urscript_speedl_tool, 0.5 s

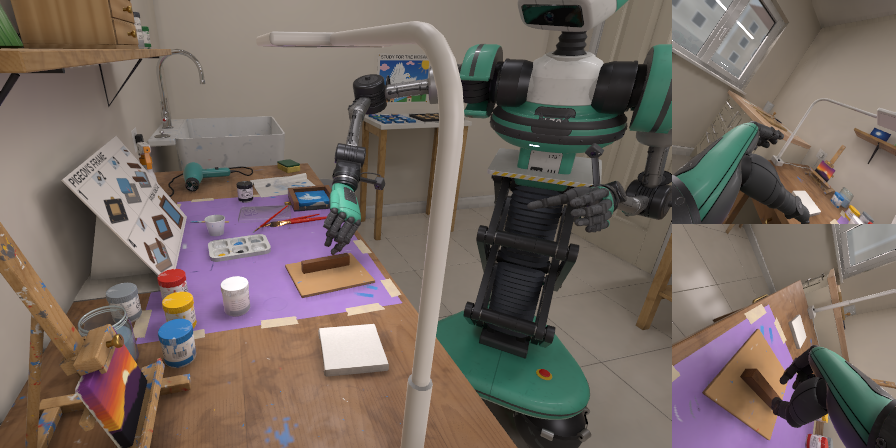R -6 409 801, -47 87 -17, 36 1 -93, 11, tips 15 28 124, 15 66 125, 6 44 74, -10 40 66, -21 39 60. L 405 261 676, -98 12 -18, -13 35 93, 96, tips 15 12 123, 21 -106 124, 4 -106 125, -13 -107 122, -28 -104 102. Base. Camera 1223, 0 41 91, 100 -1 0

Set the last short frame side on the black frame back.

speedl(in_tool([-0.002, 0.002, 0.019, 0.00, 0.00, 0.00]), a=5) # right
rq_move(224) # right
set_thumb([0.000, 0.000, 0.000]) # right
set_index([0.000, 0.000, 0.000]) # right
set_middle([0.000, 0.000, 0.000]) # right
set_ring([0.000, 0.000, 0.000]) # right
set_little([0.000, 0.000, 0.000]) # right
speedl(in_tool([0.000, 0.000, 0.000, 0.00, 0.00, 0.00]), a=5) # left
rq_move(0) # left
set_thumb([0.000, 0.000, 0.000]) # left
set_index([0.000, 0.000, 0.000]) # left
set_middle([0.000, 0.000, 0.000]) # left
set_ring([0.000, 0.000, 0.000]) # left
set_little([0.000, 0.000, 0.000]) # left
set_base([0.000, 0.000, 0.000])
